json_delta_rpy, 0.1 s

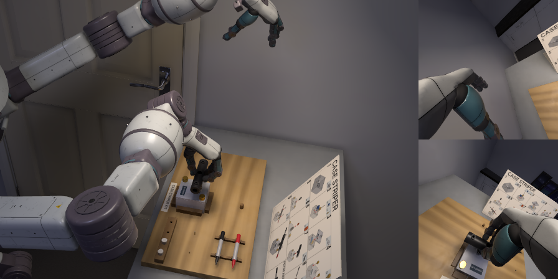R 772 -22 152, -6 6 -100, 92 -38 -7, 19, tips 21 37 153, 35 76 155, 8 77 154. L 939 195 477, -16 34 -93, -99 -4 16, 119, tips 21 14 152, 30 -130 154, 6 -130 154. Base. Camera 548 -1090 1157, 17 76 -63, 98 -17 6

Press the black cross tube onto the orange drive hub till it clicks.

{"right": {"grip": 0.03}}
